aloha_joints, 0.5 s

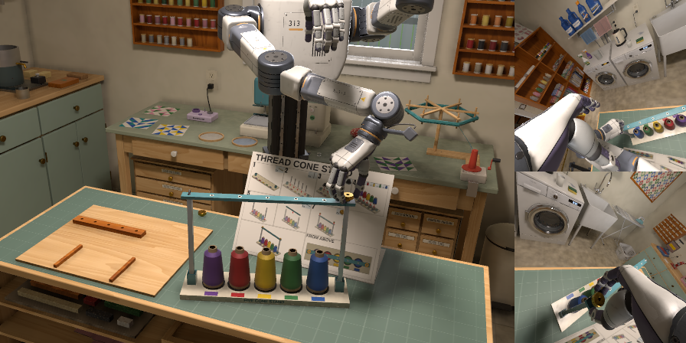R joints 76 -9 -85 39 43 -102 118, 666 -18 292, 0 0 -100, 33 -94 0, 31, tips 15 24 124, 24 69 125, 6 70 126, -10 41 62, -22 40 55. L joints 111 2 -77 78 72 -98 73, 558 -95 635, 0 0 -100, -100 0 0, 96, tips 15 12 123, 21 -106 124, 4 -106 125, -13 -107 122, -28 -104 102. Torso joints 925. Base. Camera 1734 -420 840, -90 15 -40, 16 99 2
[1.936, 0.033, -1.347, 1.355, 1.249, -1.712, 1.269, 1.00, 0.015, 0.012, 0.123, 0.021, -0.106, 0.124, 0.004, -0.106, 0.125, -0.013, -0.107, 0.122, -0.028, -0.104, 0.102, 1.327, -0.160, -1.487, 0.687, 0.754, -1.778, 2.053, 0.32, 0.015, 0.024, 0.124, 0.024, 0.069, 0.125, 0.006, 0.070, 0.126, -0.010, 0.041, 0.062, -0.022, 0.040, 0.055, 0.925, 0.000, 0.000, 0.000]

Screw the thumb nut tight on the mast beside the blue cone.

[1.934, 0.037, -1.348, 1.362, 1.248, -1.711, 1.272, 1.00, 0.015, 0.012, 0.123, 0.021, -0.106, 0.124, 0.004, -0.106, 0.125, -0.013, -0.107, 0.122, -0.028, -0.104, 0.102, 1.351, 0.158, -1.598, 1.230, 0.734, -1.450, 1.626, 0.33, 0.015, 0.023, 0.124, 0.024, 0.069, 0.125, 0.006, 0.070, 0.126, -0.010, 0.041, 0.065, -0.021, 0.039, 0.058, 0.926, 0.000, 0.000, 0.000]
